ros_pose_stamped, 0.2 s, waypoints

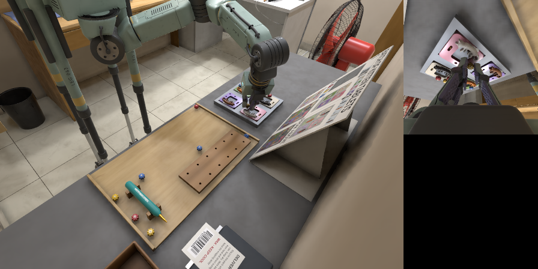R 683 250 46, -27 29 -92, -67 -74 -3, 13. Base. Camera 996 -302 520, -48 50 -72, 70 72 3
pose: {position: {x: 0.6830, y: 0.2496, z: 0.0460}, orientation: {x: -0.915, y: 0.350, z: 0.181, w: 0.087}}
gripper: {position: 0.0133}
base: {forward: 0.0000, left: 0.0000, turn_left: 0.000}

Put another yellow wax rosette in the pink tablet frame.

pose: {position: {x: 0.6826, y: 0.2506, z: 0.0455}, orientation: {x: -0.915, y: 0.351, z: 0.180, w: 0.086}}
gripper: {position: 0.0099}
